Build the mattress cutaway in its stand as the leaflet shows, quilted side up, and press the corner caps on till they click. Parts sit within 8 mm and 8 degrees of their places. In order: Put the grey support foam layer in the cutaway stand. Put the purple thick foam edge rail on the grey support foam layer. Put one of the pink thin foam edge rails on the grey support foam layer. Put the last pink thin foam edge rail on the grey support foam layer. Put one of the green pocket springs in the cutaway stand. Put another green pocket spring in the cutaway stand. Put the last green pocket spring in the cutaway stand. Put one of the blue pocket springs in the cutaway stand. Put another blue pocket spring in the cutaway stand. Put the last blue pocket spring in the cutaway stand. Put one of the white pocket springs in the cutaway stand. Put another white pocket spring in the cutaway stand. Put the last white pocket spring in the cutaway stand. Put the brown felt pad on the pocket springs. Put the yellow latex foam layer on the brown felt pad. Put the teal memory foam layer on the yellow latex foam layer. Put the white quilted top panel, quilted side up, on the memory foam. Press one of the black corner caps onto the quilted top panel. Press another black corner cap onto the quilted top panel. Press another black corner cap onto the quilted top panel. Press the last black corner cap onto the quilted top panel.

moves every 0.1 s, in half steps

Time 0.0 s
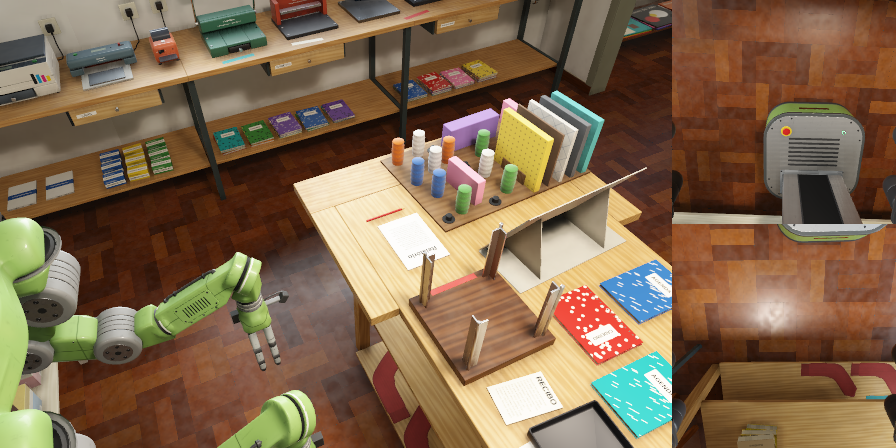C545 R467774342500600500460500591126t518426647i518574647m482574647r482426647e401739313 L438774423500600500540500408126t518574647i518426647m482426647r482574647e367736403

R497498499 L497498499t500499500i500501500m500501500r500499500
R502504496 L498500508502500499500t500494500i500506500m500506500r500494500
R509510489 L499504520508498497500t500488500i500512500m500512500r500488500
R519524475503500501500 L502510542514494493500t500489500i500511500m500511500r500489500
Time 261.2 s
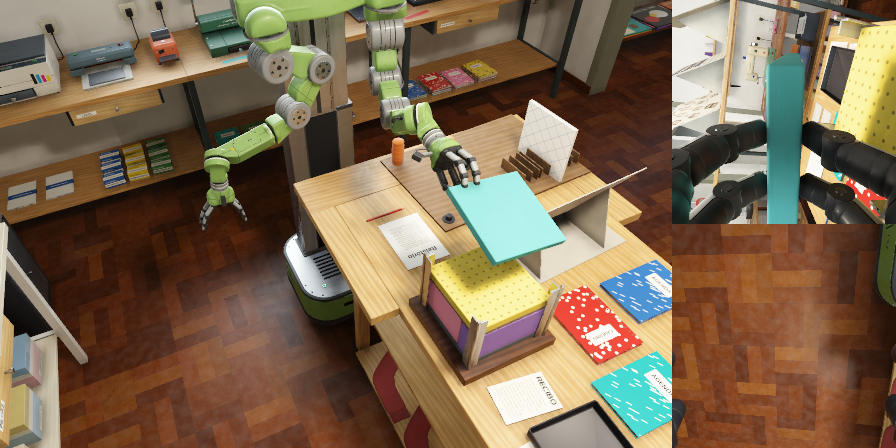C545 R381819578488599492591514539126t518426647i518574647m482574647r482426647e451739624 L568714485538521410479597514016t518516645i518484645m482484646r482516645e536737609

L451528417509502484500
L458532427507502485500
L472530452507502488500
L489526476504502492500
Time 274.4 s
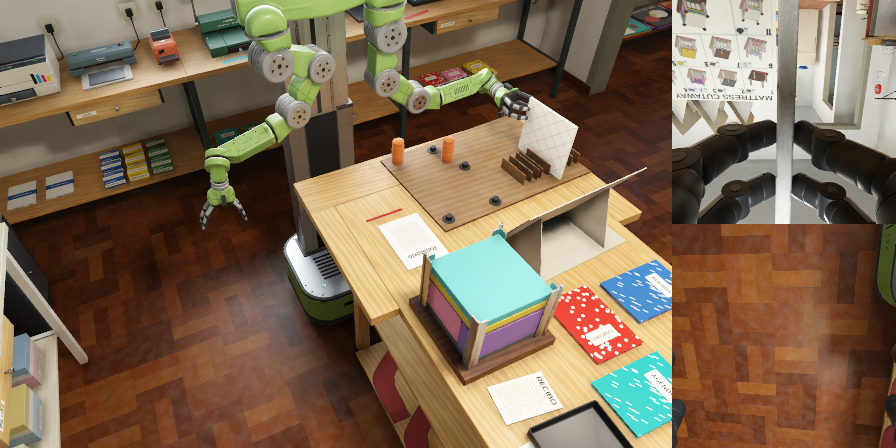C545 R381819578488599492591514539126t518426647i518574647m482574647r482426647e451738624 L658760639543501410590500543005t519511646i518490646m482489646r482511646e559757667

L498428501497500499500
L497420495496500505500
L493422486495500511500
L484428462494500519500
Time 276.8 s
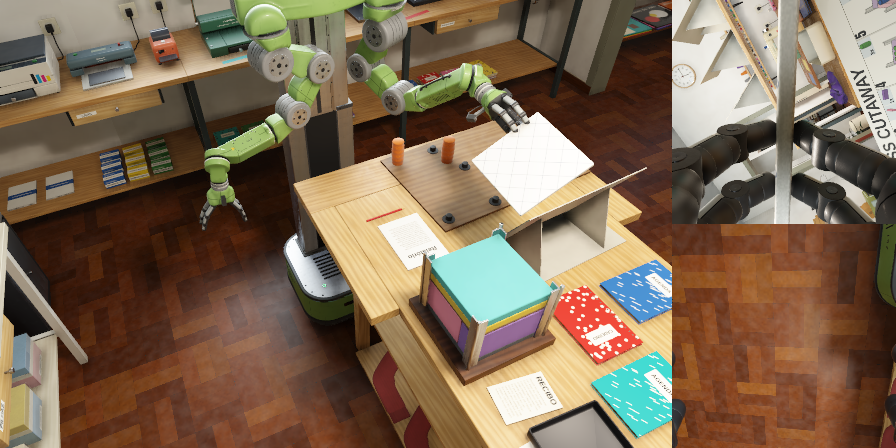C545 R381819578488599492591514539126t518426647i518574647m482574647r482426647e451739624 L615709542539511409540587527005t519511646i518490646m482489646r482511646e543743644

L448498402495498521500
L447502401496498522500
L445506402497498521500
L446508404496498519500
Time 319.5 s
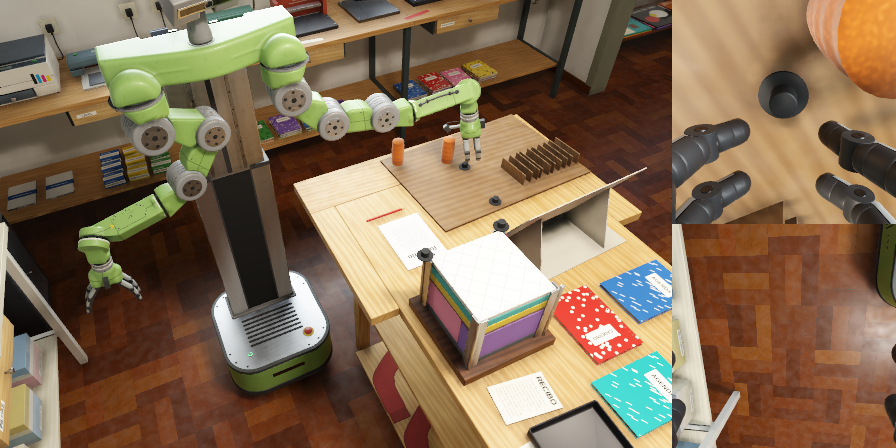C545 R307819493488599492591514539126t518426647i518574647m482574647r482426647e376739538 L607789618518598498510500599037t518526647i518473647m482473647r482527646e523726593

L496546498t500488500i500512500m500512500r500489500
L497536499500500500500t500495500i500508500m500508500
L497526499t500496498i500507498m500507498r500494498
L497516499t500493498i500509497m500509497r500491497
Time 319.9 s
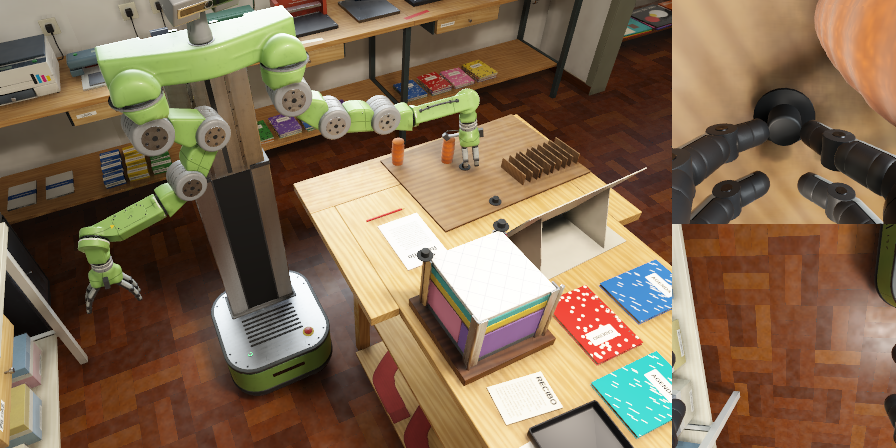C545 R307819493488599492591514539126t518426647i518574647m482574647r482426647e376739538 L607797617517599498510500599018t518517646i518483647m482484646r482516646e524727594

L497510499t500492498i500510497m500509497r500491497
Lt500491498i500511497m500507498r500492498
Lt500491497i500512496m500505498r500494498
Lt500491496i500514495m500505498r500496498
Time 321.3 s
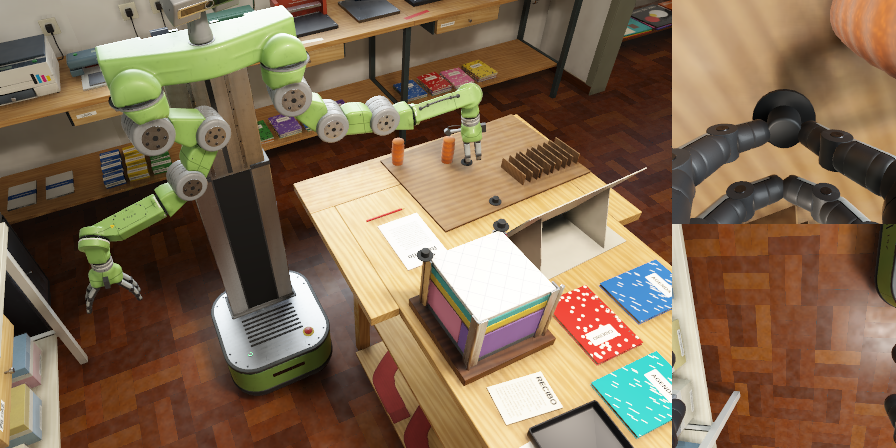C545 R307819493488599492591514539126t518426647i518574647m482574647r482426647e376739538 L608787613517599499509499600015t518515646i518484646m482494643r482506643e523727591

L501420451499502503500
L500440461
L500462476
L499482488
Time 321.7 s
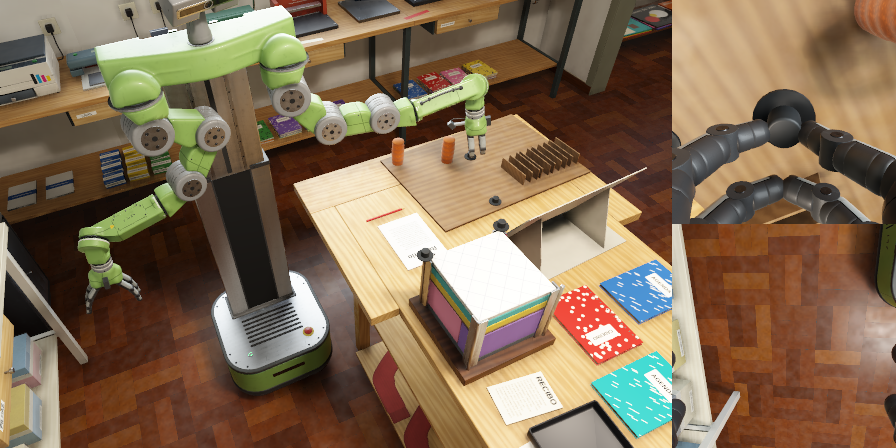C545 R307819493488599492591514539126t518426647i518574647m482574647r482426647e376739538 L608777606516599499510500600015t518515646i518484646m482494643r482506643e523722588

hold
hold
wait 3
L497498499
L496498498
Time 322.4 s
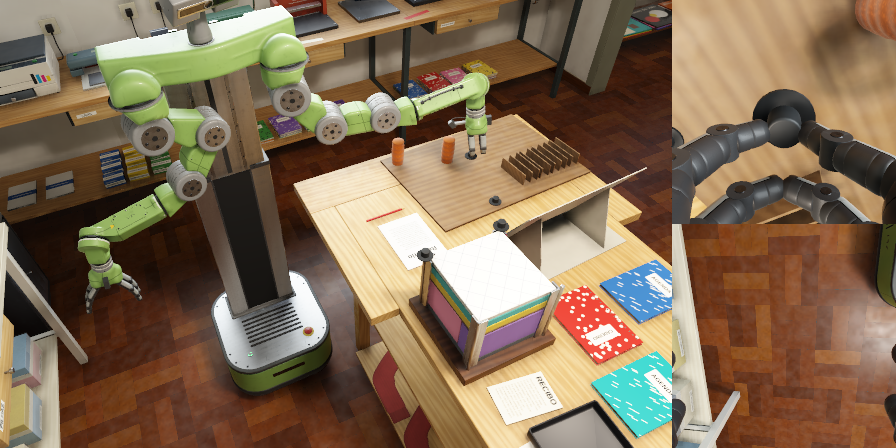C545 R307819493488599492591514539126t518426647i518574647m482574647r482426647e376739538 L608776606516599499510500600015t518515646i518484646m482494643r482506643e524722588

hold
hold
hold
B503500500
B510500500
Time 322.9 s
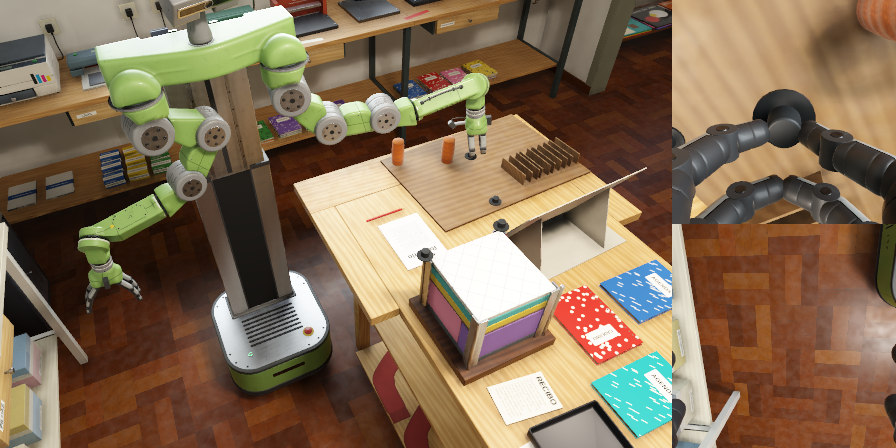C545 R307819493488599492591514539126t518426647i518574647m482574647r482426647e377739538 L608776605516599498510500600015t518515646i518484646m482494643r482506643e524722587

B521500500
B532500500
B543500500
B551500500
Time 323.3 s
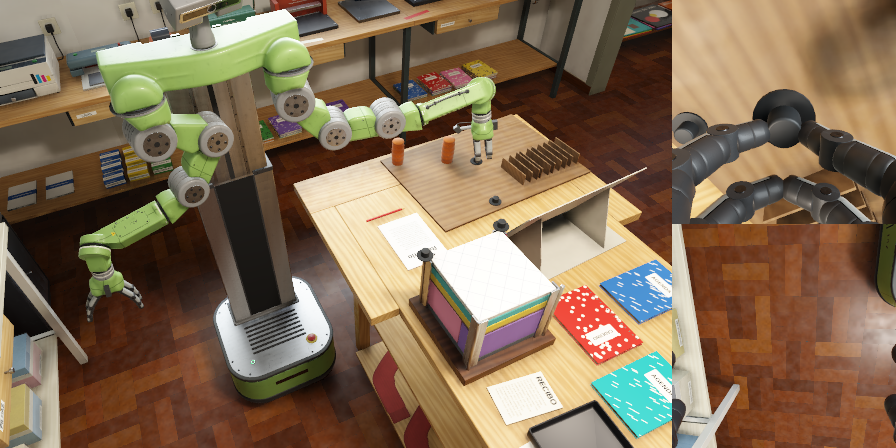C545 R311819482488599492591514539126t518426647i518574647m482574647r482426647e381739527 L612776595516599498510500599015t518515646i518484646m482494643r482506643e528722576

B557500501
B560500501
B561500500
B560500500
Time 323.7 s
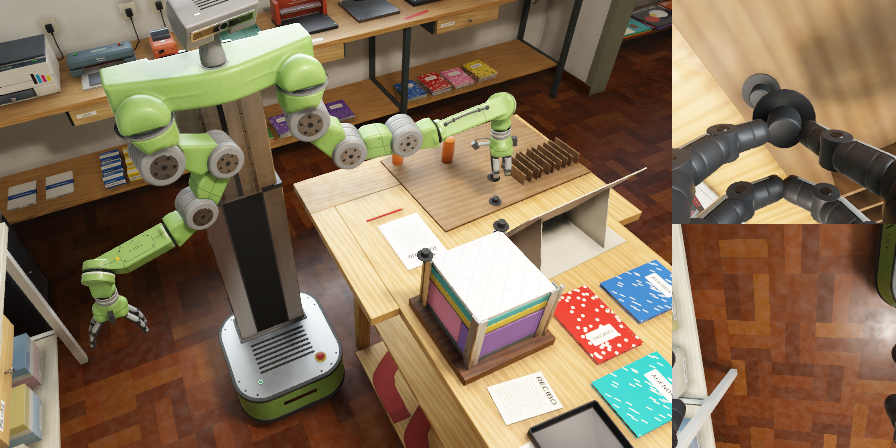C545 R321819459488599492591514539126t518426647i518574647m482574647r482426647e391739505 L622776572516599499510500600015t518515646i518484646m482494643r482506643e538722554

B558500500
B553499501
B545499500
B536500500
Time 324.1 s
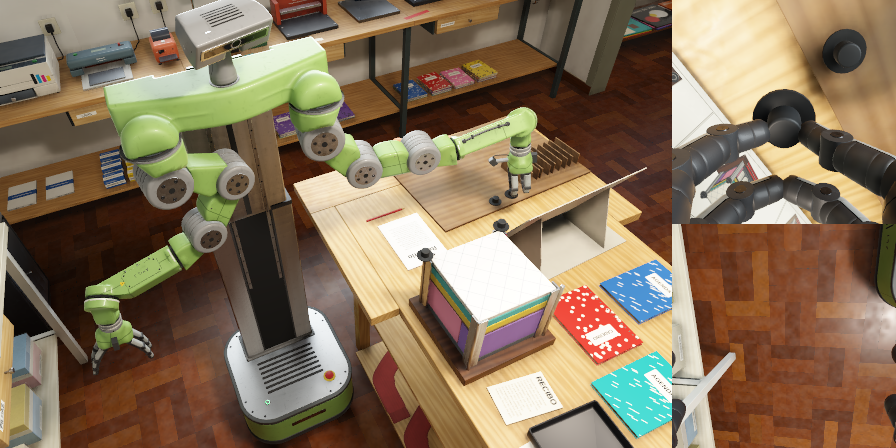C545 R330819438488599492591514540126t518426647i518574647m482574647r482426647e399739485 L631776552516599499510500600015t518515646i518484646m482494643r482506643e546722534

B526500500
B514500500
hold
hold
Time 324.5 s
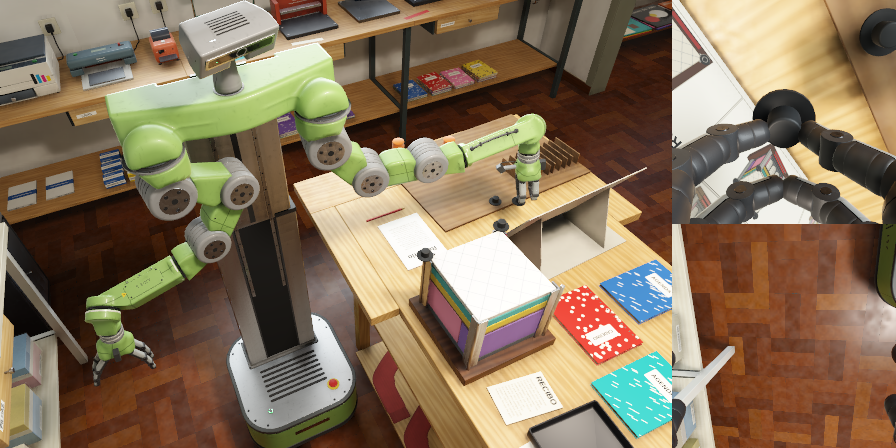C545 R333819432488599492591514539126t518426647i518574647m482574647r482426647e403739478 L634776545516599499510500600015t518515646i518484646m482494643r482506643e549722528

hold
hold
hold
hold
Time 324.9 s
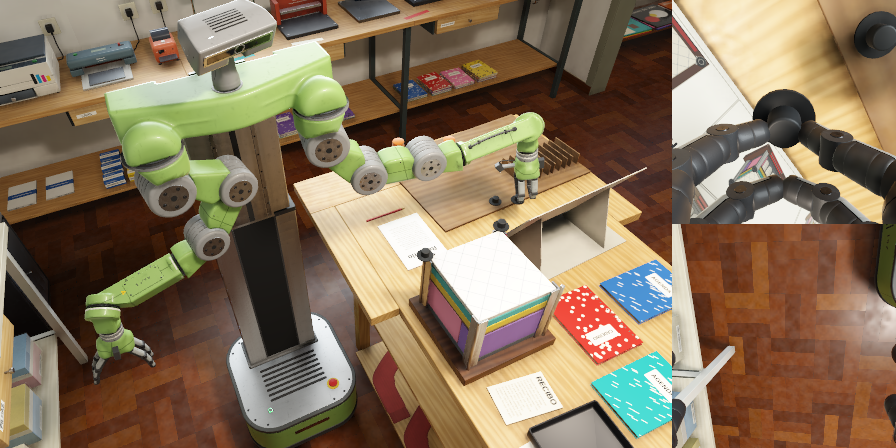C545 R333819433488599492591514539126t518426647i518574647m482574647r482426647e402739478 L633776546516599498510500600015t518515646i518484646m482494643r482506643e549722528

hold
hold
hold
L497488492
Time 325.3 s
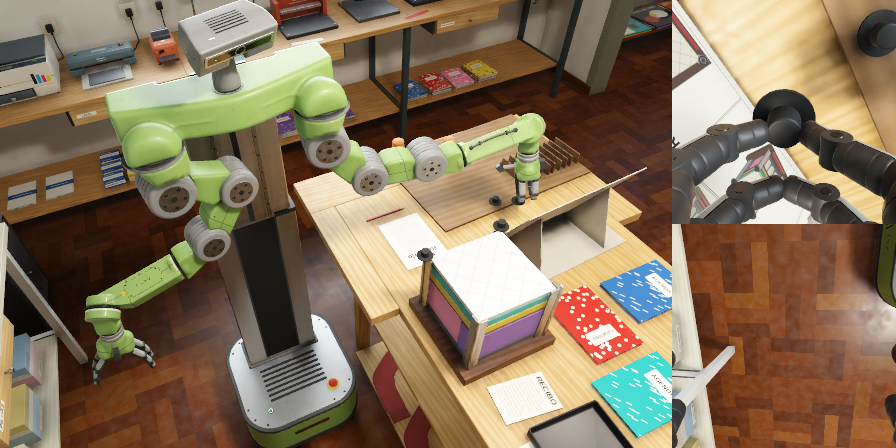C545 R333819432488599492591514539126t518426647i518574647m482574647r482426647e402739478 L634776546516599499510500600015t518515646i518484646m482494643r482506643e549722528

L496474481
L497452461499502503500
L497434446
L498418433499504503500
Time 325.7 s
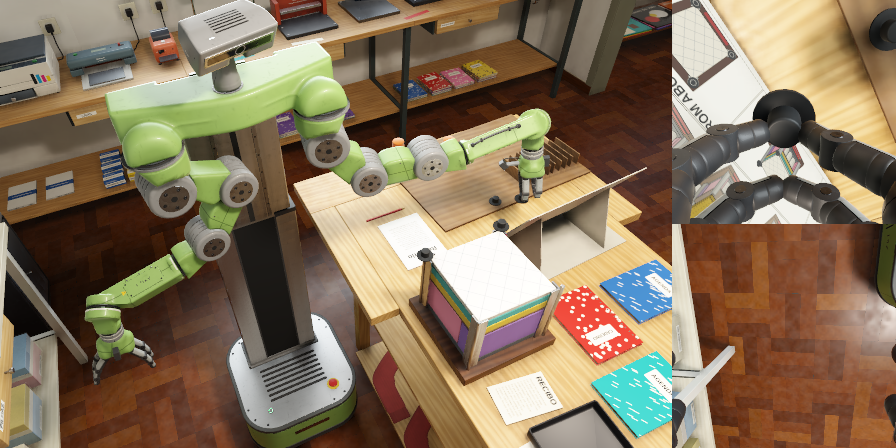C545 R333819432488599492591514539126t518426647i518574647m482574647r482426647e402739478 L634767539515599498511500599015t518515646i518484646m482494643r482506643e549718524

L495414429499504503500
L492410425498502504500
L491412424498502504500
L489414420
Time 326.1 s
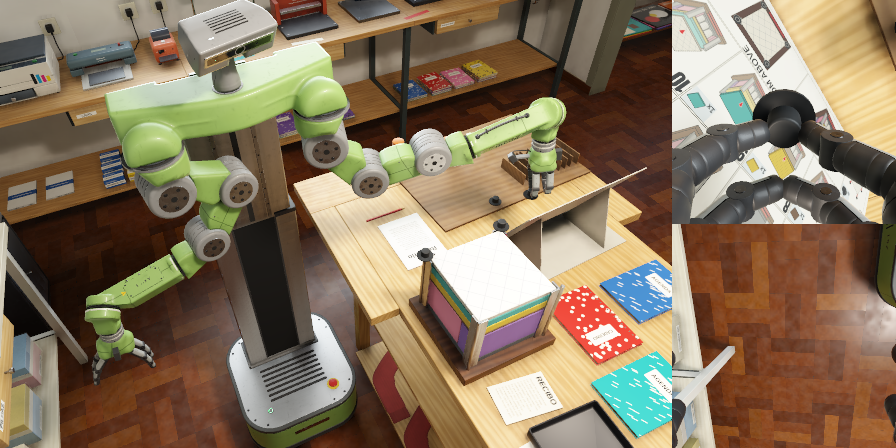C545 R333819432488599492591514539126t518426647i518574647m482574647r482426647e402739478 L633750524513599498512501599015t518515646i518484646m482494643r482506643e550708517

L487416417498502501500e503454462
L483422415e503464459
L482428410500502500500
L482440403500502500500e499468452
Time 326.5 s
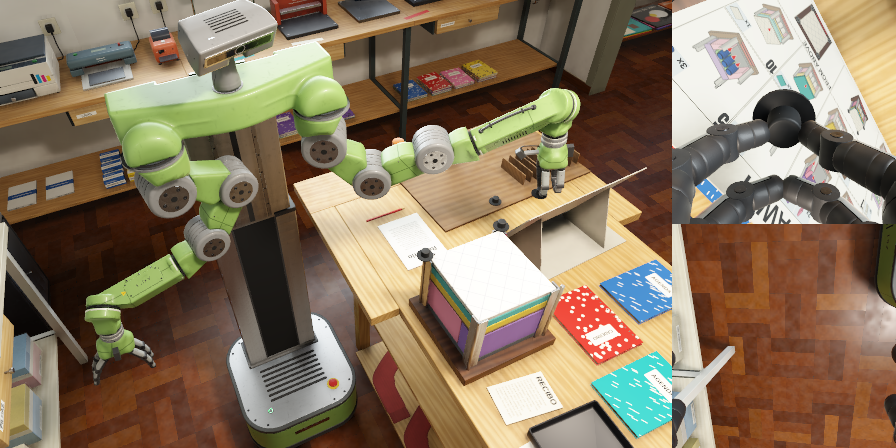C545 R333819432488599492591514539126t518426647i518574647m482574647r482426647e402739478 L630734506513599497514501599015t518515646i518484646m482494643r482506643e550700509

L483450398e501476448
L485466394499502498500e500482447
L488480390
L486494388499500498500t500487494m500508496r500493496
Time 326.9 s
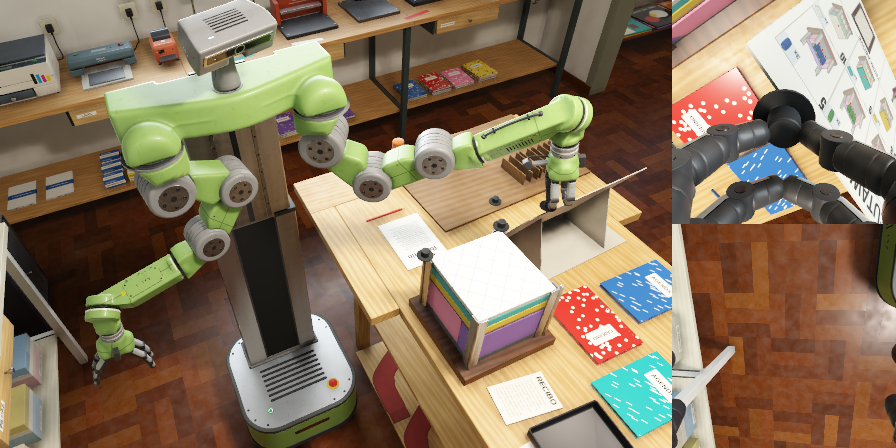C545 R333819432488599492591514539126t518426647i518574647m482574647r482426647e402739478 L628727484514599497515501599015t518515646i518484646m482494643r482506643e549696498

L486500388
L485502386499498498500
L486504388501498497500
L486508388
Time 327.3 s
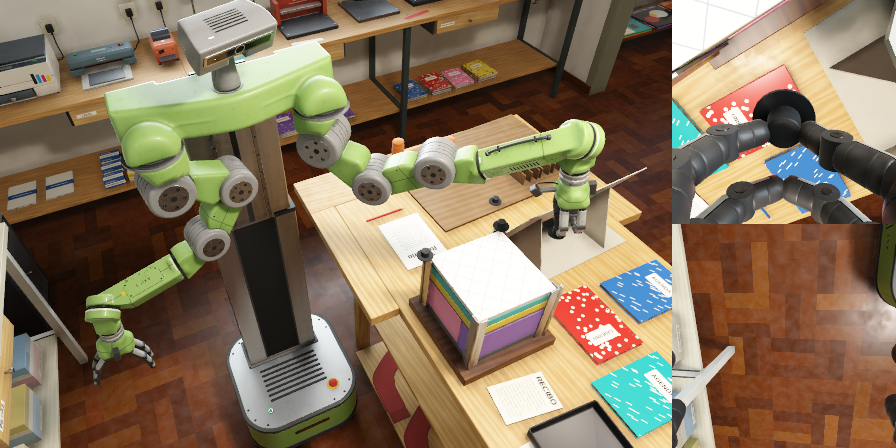C545 R333819432488599492591514539126t518426647i518574647m482574647r482426647e402739478 L626728460515599498513500599015t518515646i518484646m482494642r482506642e549694486

L486510388499498496500
L487510395
L487510407
L490506432
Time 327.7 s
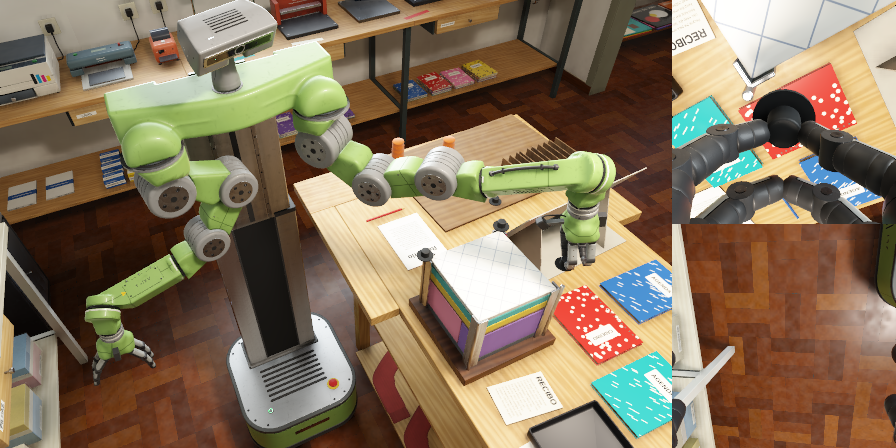C545 R333819432488599492591514539126t518426647i518574647m482574647r482426647e402739478 L624731438516599498512500599015t518515646i518484646m482494642r482506642e549691474

L492504460e502506474
L496500483e502512489
hold
L497496502499500498500
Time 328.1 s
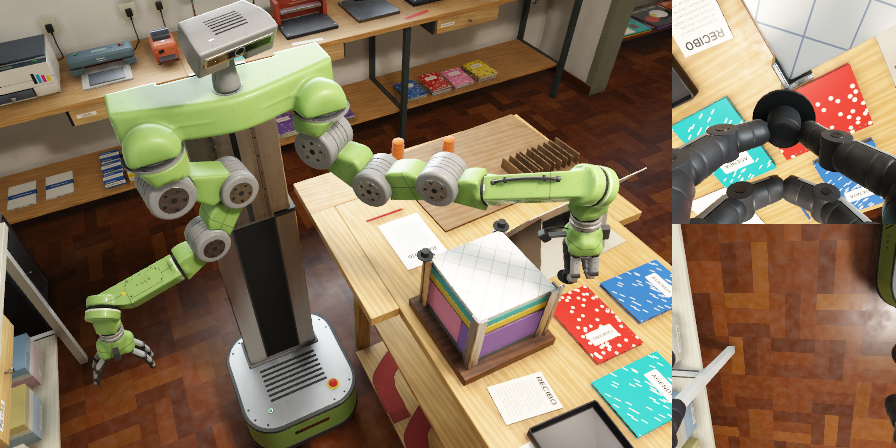C545 R333819432488599492591514539126t518426647i518574647m482574647r482426647e403739478 L623732432517599498512500599015t518515646i518484646m482494642r482506642e549692471

hold
L496498501
hold
L498508501
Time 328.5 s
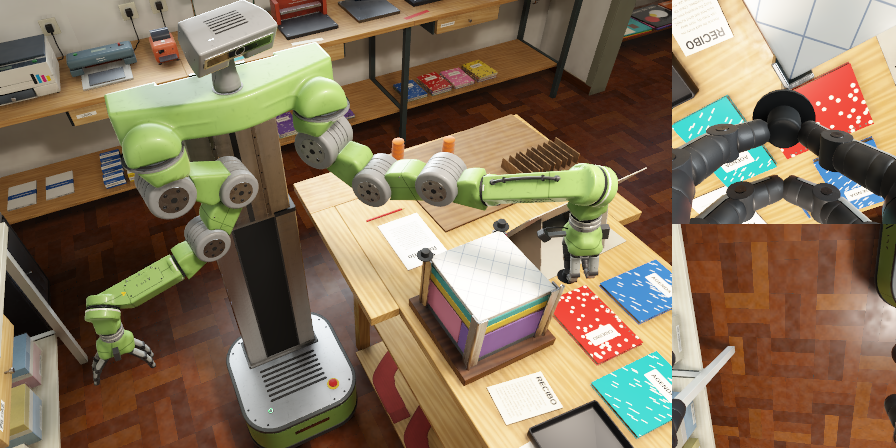C545 R333819432488599492591514539126t518426647i518574647m482574647r482426647e402739478 L623731432517598498512500599015t518515646i518484646m482494642r482506642e549693471

L498520504
L498532504497500499500
L498534504
L498532504
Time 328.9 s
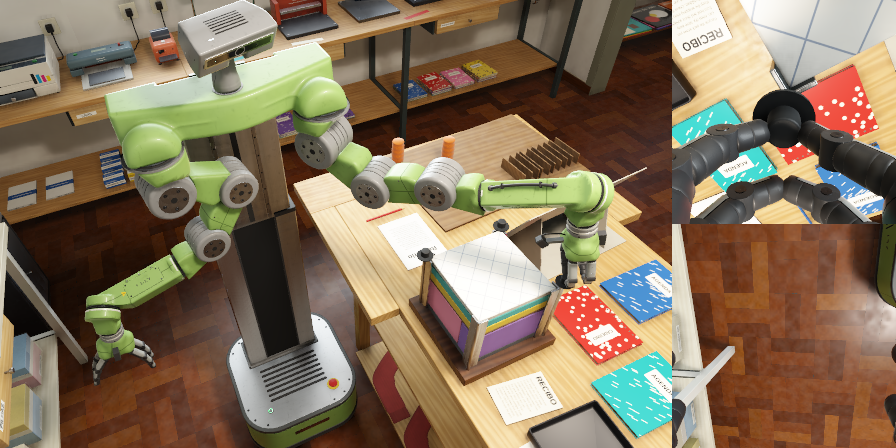C545 R333819432488599492591514539126t518426647i518574647m482574647r482426647e403739478 L624738433517598497512501599015t518515646i518484646m482494642r482506642e548697472

L497522502
L496516501
L496516501
L496516501
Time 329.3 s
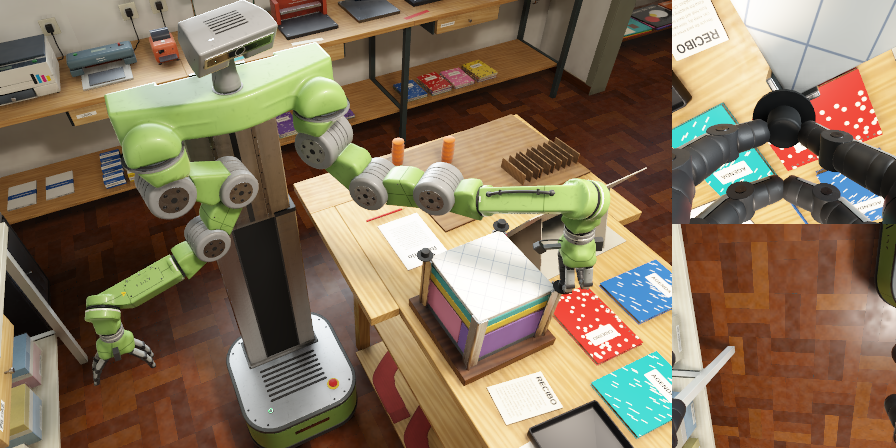C545 R333819432488599492591514539126t518426647i518574647m482574647r482426647e402739478 L624742433517598497512501599015t518515646i518484646m482494642r482506642e548701472

L497516502
L497518502
L497522502
L498522501
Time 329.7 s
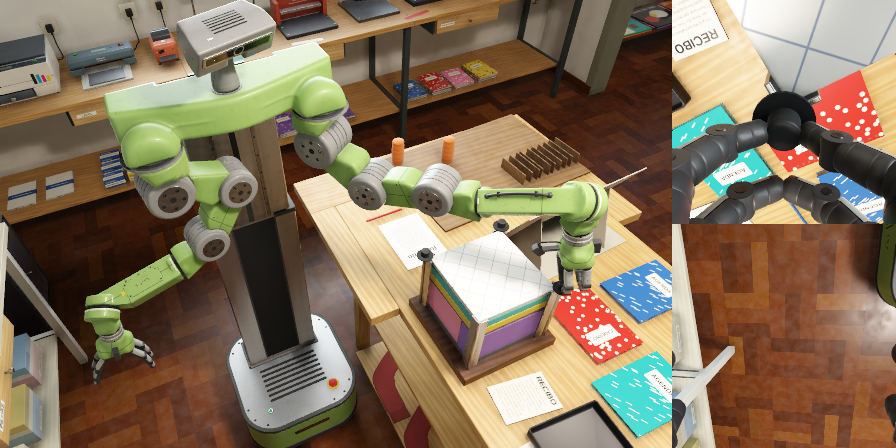C545 R332819432488599492591514539126t518426647i518574647m482574647r482426647e402739478 L623744433518598496512502599015t518515645i518484646m482494642r482506642e548702472

L498518501
L497510499
L498504501
L498496501
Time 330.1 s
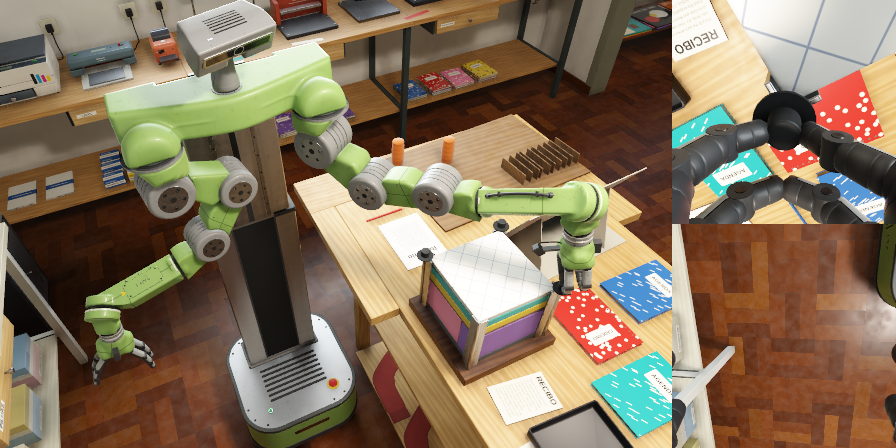C545 R333819432488599492591514539126t518426647i518574647m482574647r482426647e402740478 L624743433517598497512501599015t518515645i518484645m482494642r482506642e548702472

L497490502
L496490501
hold
hold
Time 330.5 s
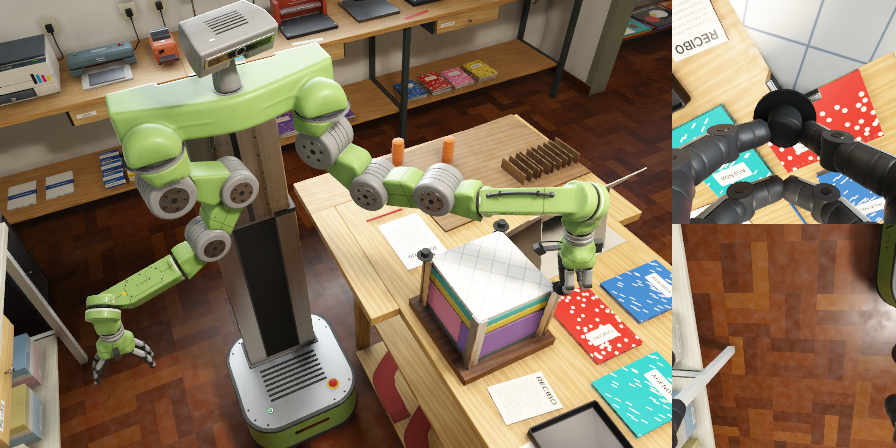C545 R333819432488599492591514539126t518426647i518574647m482574647r482426647e403740478 L624743433517598497512501599015t518515646i518484646m482494642r482506642e548701472

hold
Lt500493498i499510497m500504499r500496499
Lt500500499i500501500m500501500r500499500
Lt500501500i500499500m500499500r500501500
Lt500501500i500498500m500499500r500502500
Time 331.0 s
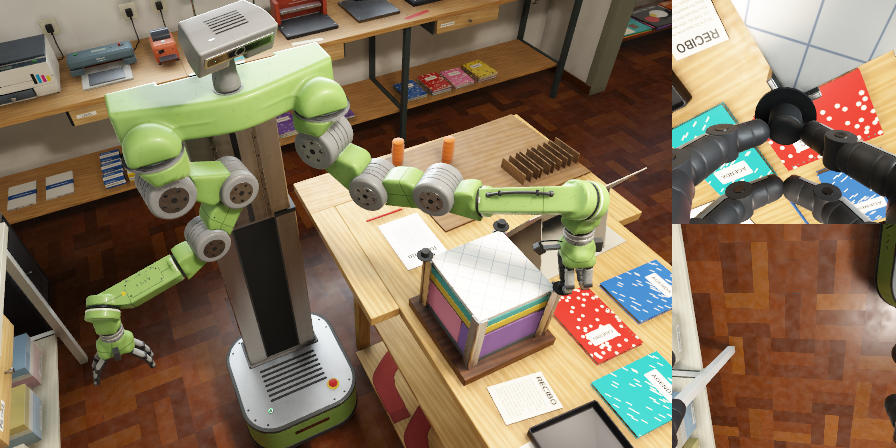C545 R333819432488599492591514539126t518426647i518574647m482574647r482426647e402739478 L624742433518598497512501599018t518517646i518483646m482493643r482507643e548701472

L497498502t500502500m500498500
Lt500502500i500497500m500497500r500503500
Lt500509500i500491500m500486502r500513502
Lt500514501i500486500m500479503r500521503
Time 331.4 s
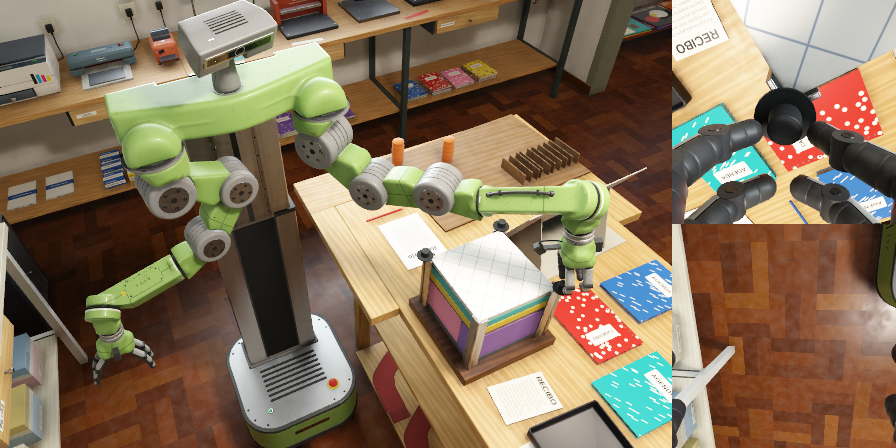C545 R333819432488599492591514539126t518426647i518574647m482574647r482426647e402739478 L624742433517598497512501599031t518524646i518477647m482484644r482515644e548701472

Lt500515501i500485500m500478503r500522503
Lt500509500m500484501r500516502
Lr500509501
Lm500496500
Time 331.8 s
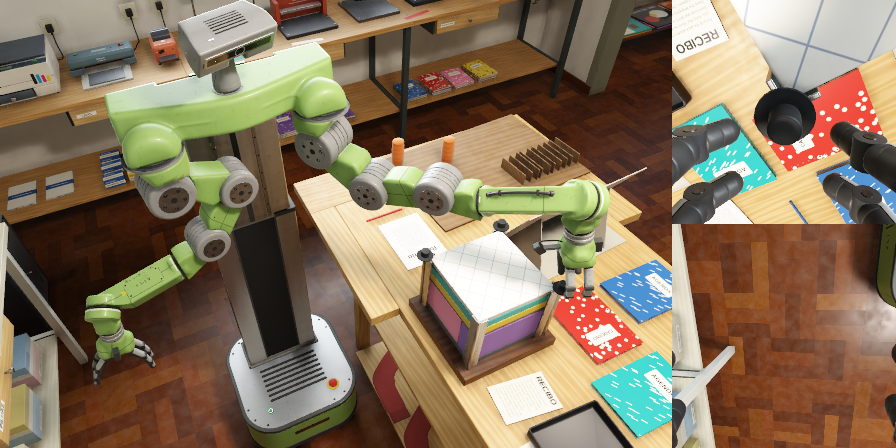C545 R333819432488599492591514539126t518426647i518574647m482574647r482426647e402739478 L624742433517598497512501599055t518535646i518465646m482465646r482535647e548701472

Lr500502500
hold
Lm500499500
hold
L497492502
L497480502
L496468505
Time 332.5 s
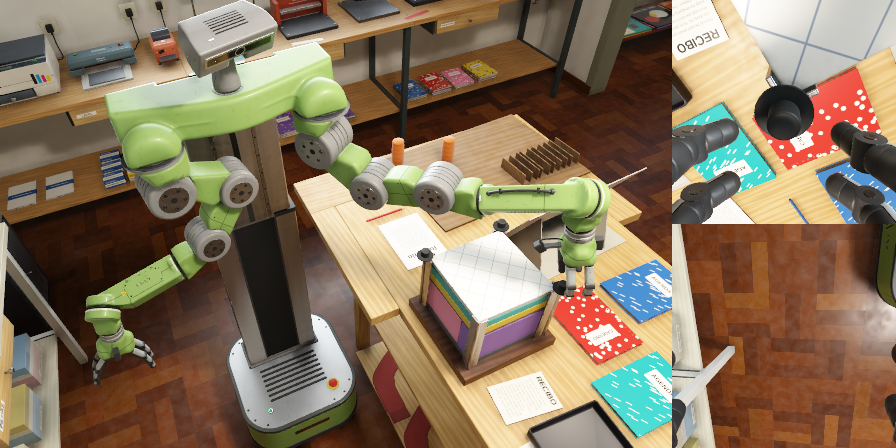C545 R333819432488599492591514539126t518426647i518574647m482574647r482426647e402739478 L624740433517598497512501599055t518535646i518464646m482464646r482536647e548700472

L495460511498500501500
L495460528
L496466554498500501500
L495474578497502502500
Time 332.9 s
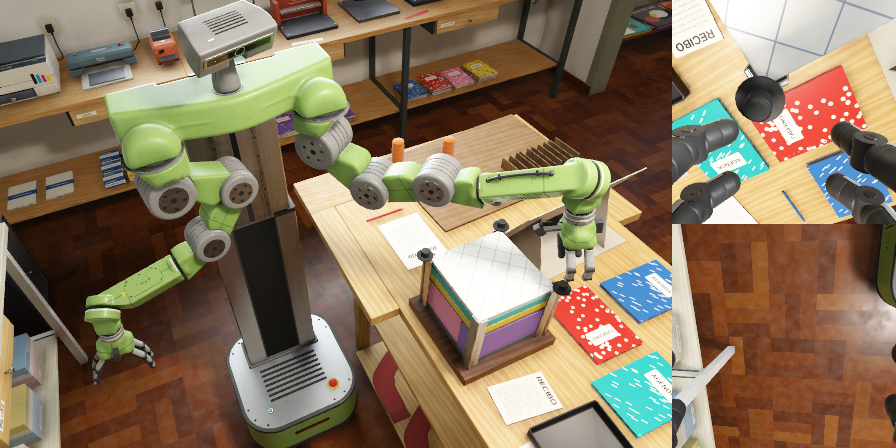C545 R333819432488599492591514539126t518426647i518574647m482574647r482426647e403739478 L623733440517598495513503599055t518536646i518464646m482464646r482536647e548696475

L495476598e497508553
L495480610499502503500e495508557
L496482612499502503500e495504559
L498486610e498502557
